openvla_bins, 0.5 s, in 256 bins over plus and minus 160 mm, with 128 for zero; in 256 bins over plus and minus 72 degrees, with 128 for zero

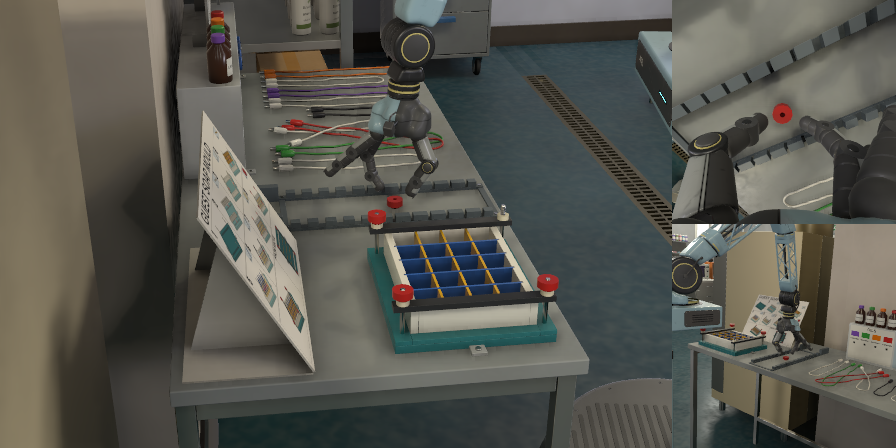R 115 -79 1972, -6 91 40, -93 -19 30, 43, tips 0 -34 176, 30 125 157, 0 32 178, -30 122 159. Base. Camera 1736, -2 -90 -44

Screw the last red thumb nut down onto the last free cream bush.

127 130 129 132 104 116 71 128 128 128 128 128 128 128 128 128 128 128 128 128 128 128
